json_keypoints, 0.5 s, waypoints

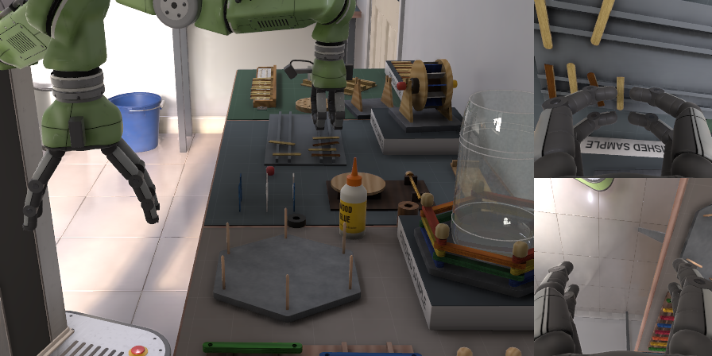R 462 -417 129, 0 0 -100, 89 45 0, 126, tips 18 -74 147, 18 74 147, -18 74 147, -18 -74 147. L 571 259 35, -2 0 -100, -42 91 1, 13, tips 18 15 131, 18 -15 131, -18 -14 131, -18 15 131. Base. Camera 951 -1079 503, -33 86 -39, 93 35 -1
{"right": {"points": [461.8, -416.6, 248.7, 396.9, -450.1, 128.7, 527.1, -383.8, 128.6], "thumb": [18.4, -73.8, 146.7], "index": [18.4, 73.7, 146.7], "middle": [-18.4, 73.7, 146.7], "ring": [-18.4, -73.7, 146.7]}, "left": {"points": [572.6, 258.6, 154.9, 563.7, 273.8, 35.1, 577.6, 243.5, 34.8], "thumb": [18.1, 14.7, 130.8], "index": [18.4, -14.7, 131.0], "middle": [-18.4, -14.4, 131.2], "ring": [-18.4, 14.6, 130.9]}, "base": [0.0, 0.0, 0.000]}

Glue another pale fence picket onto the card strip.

{"right": {"points": [461.4, -416.1, 248.7, 396.4, -449.7, 128.7, 526.6, -383.4, 128.7]}, "left": {"points": [577.3, 254.7, 130.9, 569.5, 269.5, 11.0, 583.5, 239.4, 10.9], "thumb": [18.1, 15.5, 130.7], "index": [18.4, -15.4, 131.2], "middle": [-18.4, -14.5, 131.1], "ring": [-18.4, 15.5, 130.8]}, "base": [-0.6, -0.3, 0.000]}
